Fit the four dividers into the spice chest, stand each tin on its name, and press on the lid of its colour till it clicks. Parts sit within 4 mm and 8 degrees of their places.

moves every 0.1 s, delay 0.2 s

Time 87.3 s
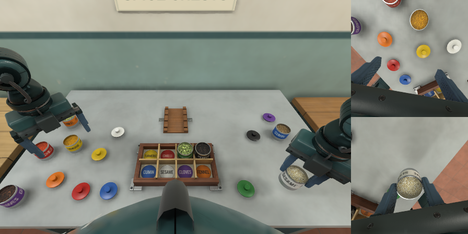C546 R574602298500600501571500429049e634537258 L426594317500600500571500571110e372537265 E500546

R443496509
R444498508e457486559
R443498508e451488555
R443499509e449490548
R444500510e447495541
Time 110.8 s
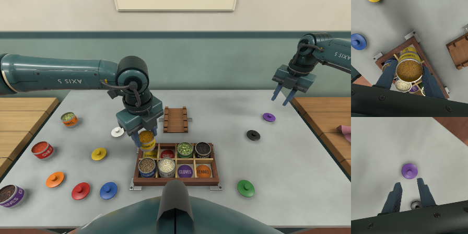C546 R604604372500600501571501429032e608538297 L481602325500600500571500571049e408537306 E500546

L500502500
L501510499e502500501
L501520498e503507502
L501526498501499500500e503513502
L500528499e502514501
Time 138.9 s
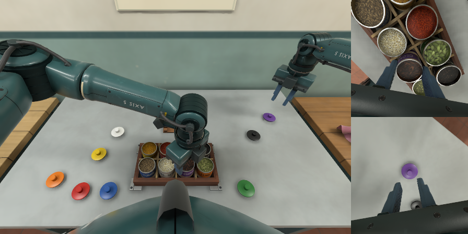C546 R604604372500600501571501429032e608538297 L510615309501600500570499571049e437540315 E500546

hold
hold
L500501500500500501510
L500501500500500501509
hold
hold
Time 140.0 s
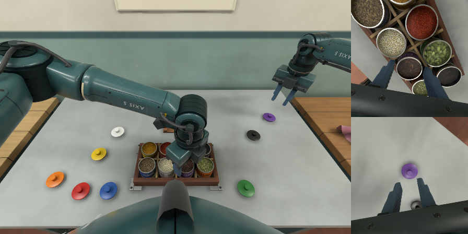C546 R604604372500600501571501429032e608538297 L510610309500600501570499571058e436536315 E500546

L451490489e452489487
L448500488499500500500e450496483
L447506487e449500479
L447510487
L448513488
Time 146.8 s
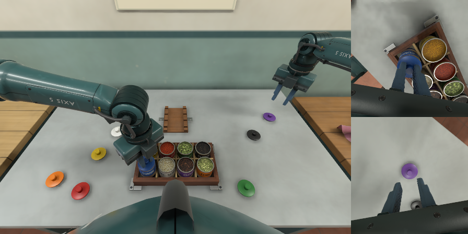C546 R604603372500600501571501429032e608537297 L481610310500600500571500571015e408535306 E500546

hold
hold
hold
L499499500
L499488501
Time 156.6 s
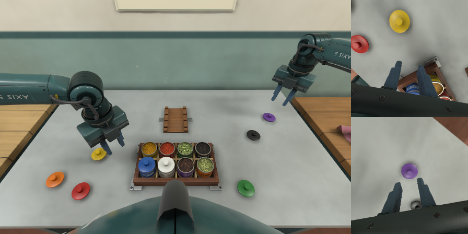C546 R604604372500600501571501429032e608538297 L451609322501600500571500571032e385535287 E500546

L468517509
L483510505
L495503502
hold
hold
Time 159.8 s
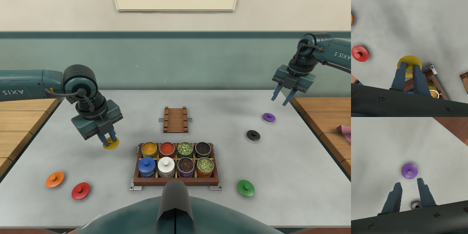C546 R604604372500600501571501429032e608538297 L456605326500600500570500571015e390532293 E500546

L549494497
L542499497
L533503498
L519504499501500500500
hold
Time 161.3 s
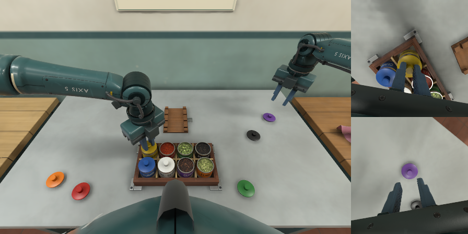C546 R604604372500600501571501429032e608538297 L481611324500600500570499571015e411535307 E500546

L499515500
L499514500499500500500
L499513500
L499506500
L499499500
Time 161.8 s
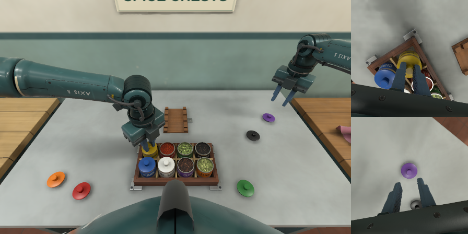C546 R604604372500600501571501429032e608538298 L481612325501600501570499571015e411535308 E500546

L500495500
L500492500
hold
L500497500
hold
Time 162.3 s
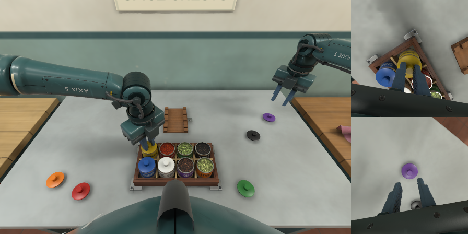C546 R604604372500600501571501429032e608538297 L481610324500600500570499571015e410534307 E500546

hold
L500504500
L499509500
hold
L500502500500500500517
hold
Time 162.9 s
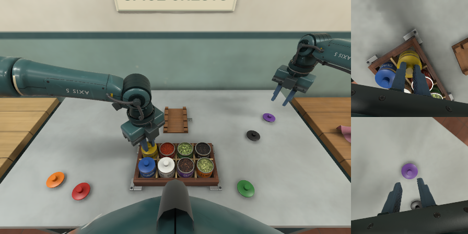C546 R604604372500600501571501429032e608538297 L481612324501600500570499571015e410535307 E500546

hold
hold
L500498499
L499487499
L496475498
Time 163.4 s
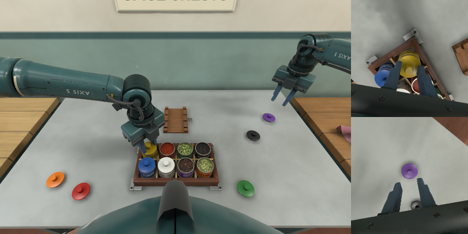C546 R604604372500600501571501429032e608538297 L481612324501600500570500571032e410535307 E500546

L484472491
L470477482
L461490477
L457502475e461498469
L458511475e463504467
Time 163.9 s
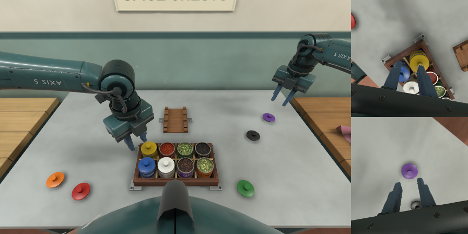C546 R604604372500600501571501429032e608538297 L470601318501600501570499571032e398530299 E500546

L458514475e462510463
L458517476e466513461
L459520476
L460521476
L462521477499500500500
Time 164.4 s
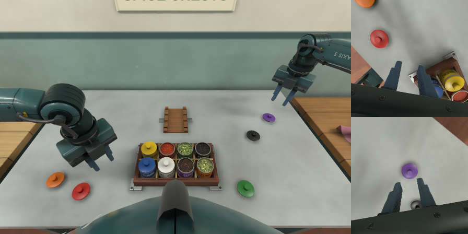C546 R604604372500600501571501429032e608538297 L447608305501600501570499571032e379535279 E500546

L466519480
L474516485500500500500
L485510491
hold
L499500500
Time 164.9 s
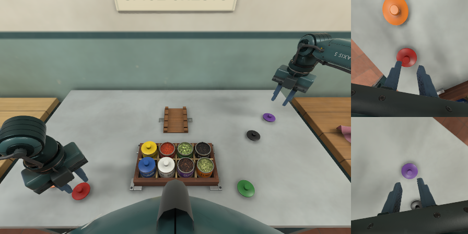C546 R604604372500600501571501429032e608538297 L432617296501600500570499571032e370541259 E500546

hold
hold
L500509500
L499518500
L499520500
L499515501
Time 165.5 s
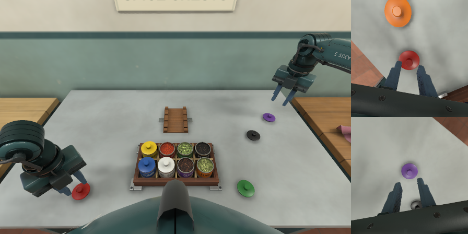C546 R604604372500600501571501429032e608538297 L431621296500600500570500571032e370542259 E500546

L500509500
L500504500
hold
hold
L500500500500500500468
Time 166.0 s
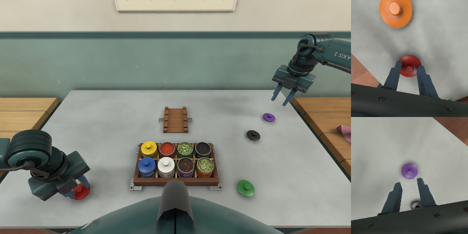C546 R604604372500600501571501429032e608538297 L431625296501600500570499571032e370543261 E500546

hold
hold
hold
hold
hold
hold
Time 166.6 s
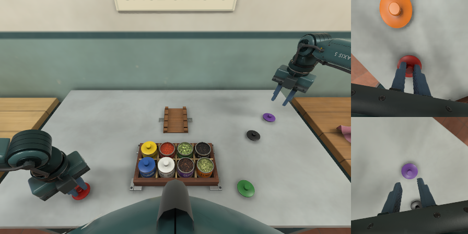C546 R604604372500600501571501429032e608538297 L431625296501600500570499571015e370543261 E500546

hold
L502487501
L506473503
Re500500499 L516464507e504487513
L526463511e510483528
L535467516e518481542
L541474518
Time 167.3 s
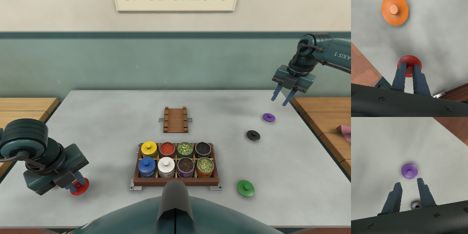C546 R604604372500600501571501429032e608539297 L436614298501600501570499571015e372538266 E500546

L544482520
L547487521500500500500
L548492521
L548495521e543492541
L547497521e545494536
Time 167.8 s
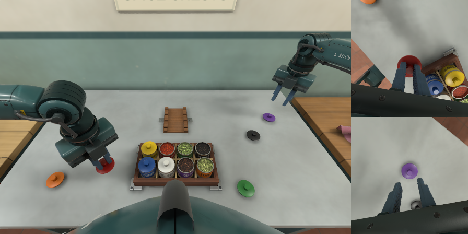C546 R604604372500600501571501429032e608538297 L459602308500600500570500571015e390531292 E500546

L548498522e545497532
L549501522e546500528
L547503522
L541504519
L532503515
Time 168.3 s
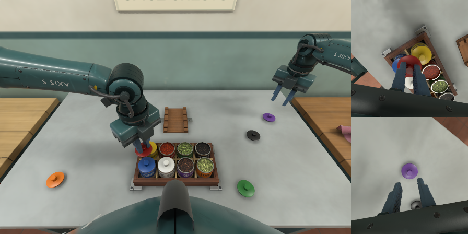C546 R604604372500600501571501429032e608538297 L484602319500600500570500571015e414529308 E500546

L519502509
hold
hold
hold
hold
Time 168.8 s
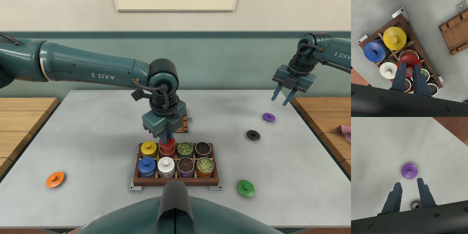C546 R604604372500600501571501429032e608538297 L496603324501600500570499571015e423531311 E500546

hold
L500509500
L500518499
L500520499
L500516500
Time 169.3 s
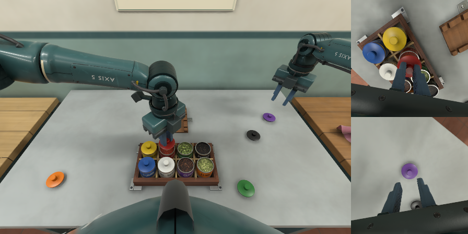C546 R604604372500600501571501429032e608538297 L496606324501600500570499571015e423533312 E500546

L500512501
L500512500
L500513500
L500516500
L500515500
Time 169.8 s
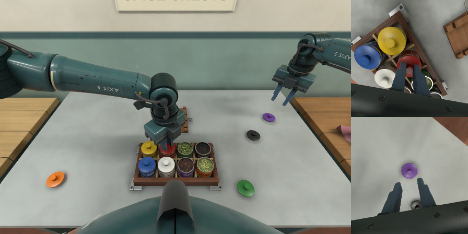C546 R604604372500600501571501429032e608538298 L496611325501600501570499571015e424536313 E500546

L500513500
L500506500500500500500
L500499500
L500495500
L500492500
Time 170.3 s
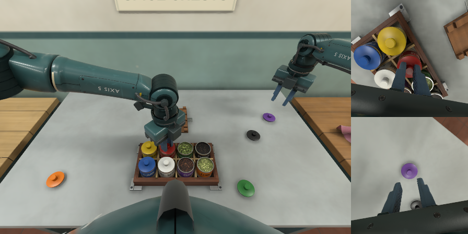C546 R604604372500600501571501429032e608538297 L496611324500600500570500571015e424535312 E500546

hold
hold
L500499500
hold
hold
hold
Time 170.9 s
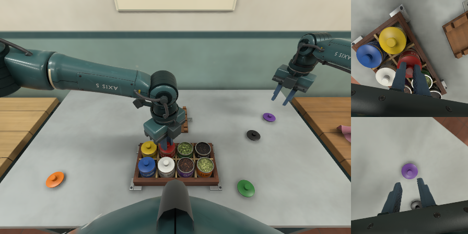C546 R604604372500600501571501429032e608538297 L496609324501600500570499571015e423534312 E500546

L500505500
L500509500
L500507500
L500502501500500500517
hold
hold
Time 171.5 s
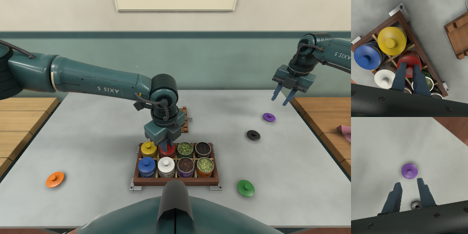C546 R604604372500600501571501429032e608538297 L496611324501600500570499571015e424536312 E500546

hold
L499498499
L497486499
L493473498
L477471494e474479489
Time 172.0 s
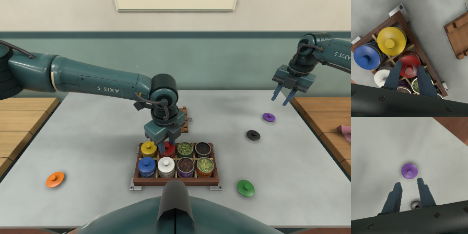C546 R604604372500600501571501429032e608538297 L495611324500600500570500571032e423535312 E500546

L459478491
L448489488
L445498487
L445505487
L446508488
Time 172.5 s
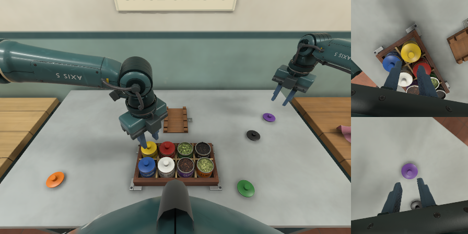C546 R604604372500600501571501429032e608538297 L477600320501600501570499571032e402529302 E500546

L445510488
L446511487e461508457
L446513487e465508454
L447514488
L448515488
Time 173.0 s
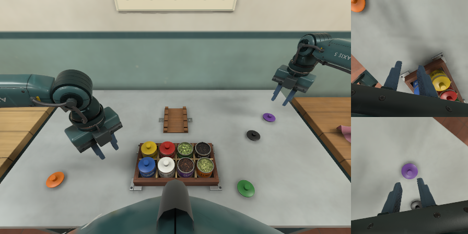C546 R604604372500600501571501429032e608538297 L448605313501600501570499571032e379534280 E500546

L447515488499500500500
L447516488
L449516489500500500500
L455515490
L465512492
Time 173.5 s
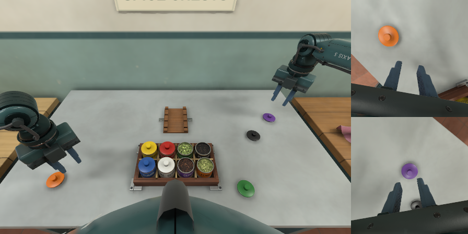C546 R604604372500600501571501429032e608538297 L420613307501600500570500571032e368541252 E500546

L479507495
hold
hold
hold
hold
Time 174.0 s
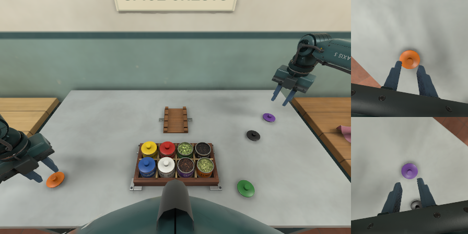C546 R604604372500600501571501429032e608538297 L407617304501600500571500571032e367542244 E500546

L500510500
L500519501
L500520500
L500514500
L500509500
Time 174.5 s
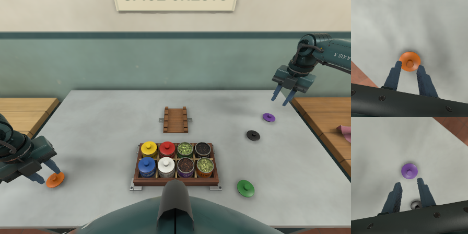C546 R604604372500600501571501429032e608538297 L407622304500600500571500571032e367543246 E500546

hold
L500502500
hold
L500500500500500500468
hold
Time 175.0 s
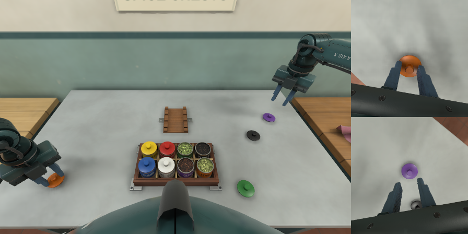C546 R604604372500600501571501429032e608538297 L407625304500600500571500571032e367543247 E500546

hold
hold
hold
hold
hold
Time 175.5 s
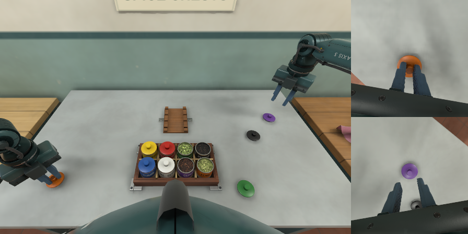C546 R604604372500600501571501429032e608538297 L407625304500600500571500571015e367543247 E500546

hold
L504487500
L510473500
L522466501
L533467501
Re499500500 L542472502e505489530
L547477502e509485539
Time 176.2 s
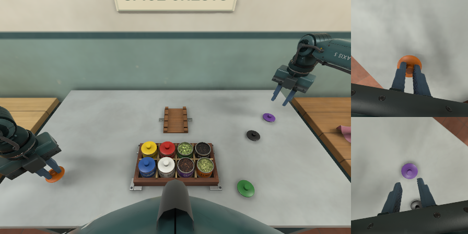C546 R604604372500600501571501429032e608538297 L416613305500600500570500571015e368541249 E500546

L550482502e512485545
L550486502500500500500e518487548
L551489502e523487550
L552491503e529487551
L553493503500500500500
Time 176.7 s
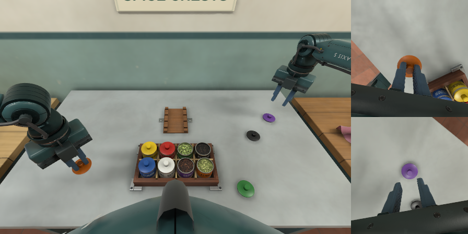C546 R604604372500600501571501429032e608539297 L442603306500600500570500571015e376534273 E500546

L552495502
L552495503
L552496503e545492539
L552498503
L552498503
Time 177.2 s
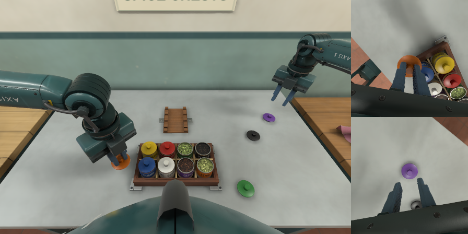C546 R604604372500600501571501429032e608539297 L470600307500600500570500571015e397529298 E500546

L552499503
L552500503
L553501503
L553502503e553499513
L552503503e554500509
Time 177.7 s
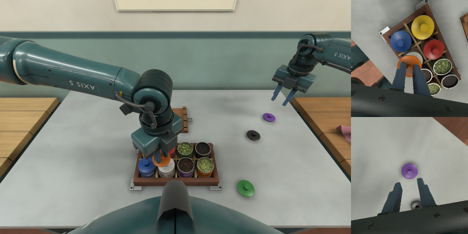C546 R604604372500600501571501429032e608538297 L498600309500600500570500571015e425529312 E500546

L552504503501500500500e552504506
L544506503
L534507502
L519505502
L507502501
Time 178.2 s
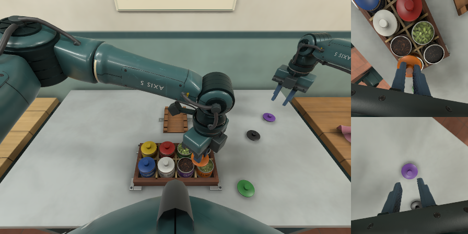C546 R604604372500600501571501429032e608538297 L523602309500600500570500571015e449531314 E500546

hold
hold
L500509500
L500517499
L499519499
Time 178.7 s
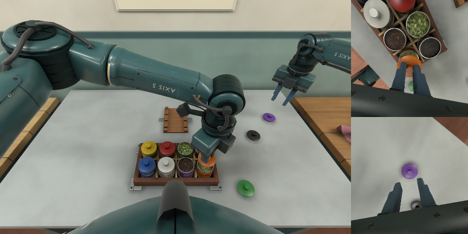C546 R604604372500600501571501429032e608538297 L525604310500600500570499571015e451532314 E500546

L500515500
L500513500
L500512500
L500512500
L500516500
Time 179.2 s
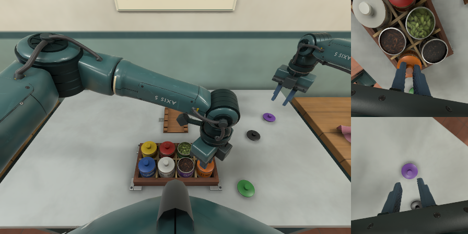C546 R604604372500600501571501429032e609539297 L525611310500600500570499571015e452536315 E500546

hold
L499513501
L499507501
L499500501
L500495500500500500500
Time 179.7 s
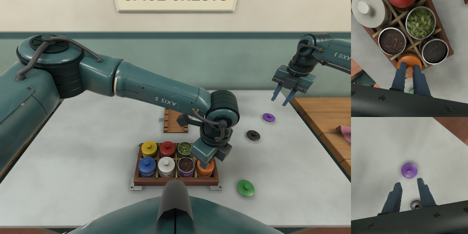C546 R604604372500600501571501429032e608539297 L525611310501600500570499571015e452536315 E500546

L500493500
L500493500
hold
hold
hold
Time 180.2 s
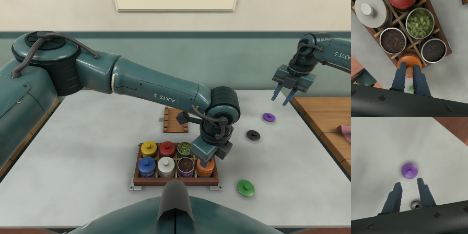C546 R604604372500600501571501429032e608538297 L525609309501600500570499571015e452535315 E500546

L500505500
L500509499
L500507499
L500502500500500500517
hold
hold
